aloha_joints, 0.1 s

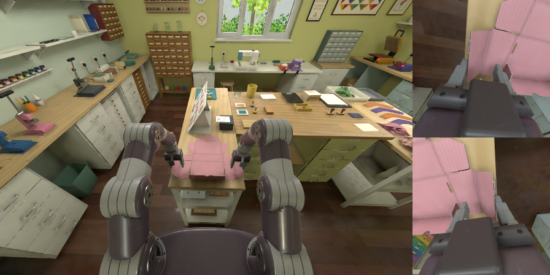R joints 2 52 -4 98 6 33 -6, 506 -191 58, 0 6 -100, -2 -100 -6, 61. L joints 0 42 20 81 5 38 -6, 513 179 59, -1 -6 -100, -2 -100 6, 61. Torso joints 770. Base. Camera 25 0 769, 72 0 -70, 0 -100 0
[0.008, 0.726, 0.350, 1.411, 0.094, 0.667, -0.106, 0.65, 0.033, 0.908, -0.062, 1.717, 0.105, 0.576, -0.101, 0.65, 0.770, 0.000, 0.000, 0.000]

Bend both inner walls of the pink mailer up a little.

[-0.005, 0.714, 0.348, 1.415, 0.111, 0.676, -0.106, 0.64, 0.021, 0.896, -0.063, 1.721, 0.133, 0.586, -0.119, 0.64, 0.770, 0.000, 0.000, 0.000]
